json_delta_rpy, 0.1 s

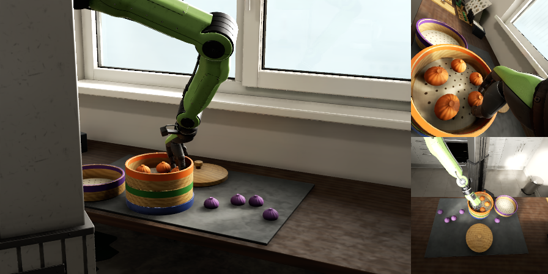R 246 -480 110, 0 -11 -99, 100 2 0, 24, tips 15 20 124, 16 74 125, 6 44 67, -10 41 59. Camera -1253 105 668, 88 -39 -28, -41 -91 1

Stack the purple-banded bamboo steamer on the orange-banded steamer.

{"arm": {"grip": 0.29, "index": {"index_x": 0.0, "index_y": 2.4, "index_z": 0.0}, "middle": {"middle_x": 0.0, "middle_y": 0.0, "middle_z": 3.0}, "ring": {"ring_x": 0.0, "ring_y": -1.0, "ring_z": 3.0}}}
